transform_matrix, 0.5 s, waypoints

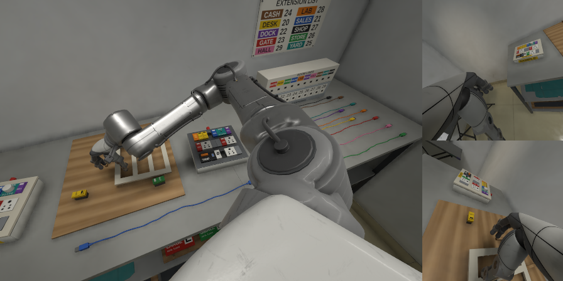R 618 -154 104, 0 0 -100, 91 41 0, 75, tips 11 6 133, 26 96 135, 6 97 135, -11 44 71. L 406 562 310, 0 0 -100, -100 0 0, 104, tips 9 10 133, 25 -112 135, 6 -113 135, -11 -113 131. Base. Head -52 46. Camera 103 -63 641, 42 -55 -72, -79 -61 0
right matrix: -0.408 0.913 0.005 0.618 0.913 0.408 -0.002 -0.154 -0.004 0.004 -1.000 0.104; gripper: 0.075; thumb: 0.011 0.006 0.133; index: 0.026 0.096 0.135; middle: 0.006 0.097 0.135; ring: -0.011 0.044 0.071
left matrix: 0.000 -1.000 -0.003 0.406 -1.000 0.000 0.001 0.562 -0.001 0.003 -1.000 0.310; gripper: 0.104; thumb: 0.009 0.010 0.133; index: 0.025 -0.112 0.135; middle: 0.006 -0.113 0.135; ring: -0.011 -0.113 0.131
base: 0.000 0.000 0.000
head: -0.916 0.801

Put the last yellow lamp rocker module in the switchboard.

right matrix: -0.781 0.624 -0.001 0.675 0.624 0.781 -0.007 -0.023 -0.004 -0.006 -1.000 0.079; index: 0.026 0.097 0.135
left matrix: 0.000 -1.000 -0.002 0.406 -1.000 0.000 0.001 0.563 -0.001 0.002 -1.000 0.309
head: -0.914 0.801
